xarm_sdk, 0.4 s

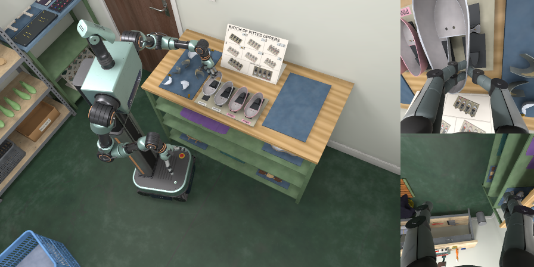R 359 -253 167, 37 0 -93, 26 96 10, 126, tips 0 -75 146, 12 74 147, -12 74 147. L 434 390 130, 19 -11 -98, -84 50 -21, 0, tips 0 6 145, 12 -7 147, -12 -7 146. Base. Camera 837 -895 1726, -21 46 -86, 97 19 -14
right.set_servo_cartesian([358.6, -252.6, 167.0, 173.9, 20.9, 162.8])
right.set_gripper_position(850)
right.move_thumb(0.0, -74.9, 145.6)
right.move_index(11.5, 73.6, 146.7)
right.move_middle(-11.5, 73.6, 146.7)
left.set_servo_cartesian([434.4, 390.4, 130.4, -167.6, 0.1, -120.8])
left.set_gripper_position(0)
left.move_thumb(0.0, 6.4, 145.1)
left.move_index(11.5, -6.6, 146.5)
left.move_middle(-11.5, -7.3, 146.0)
base.move(0.0, 0.0, 0.0)

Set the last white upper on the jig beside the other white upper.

right.set_servo_cartesian([359.3, -252.7, 166.7, 173.9, 20.7, 162.8])
left.set_servo_cartesian([435.0, 390.4, 130.2, -167.8, 0.1, -120.8])
left.move_thumb(0.0, -13.8, 133.4)
left.move_index(11.5, 9.8, 138.1)
left.move_middle(-11.5, 8.6, 138.1)
base.move(-32.3, 8.6, 0.4)
